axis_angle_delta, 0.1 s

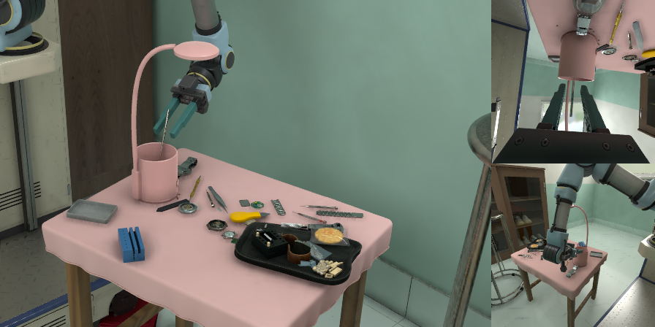R 311 -486 128, -86 -31 -41, 34 -94 0, 30. Camera -632 -1683 825, 63 63 -45, 72 -69 4

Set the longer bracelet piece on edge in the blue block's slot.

position: 1.8 0.6 0.7; rotation: -0.62 -0.79 0.01 1.4
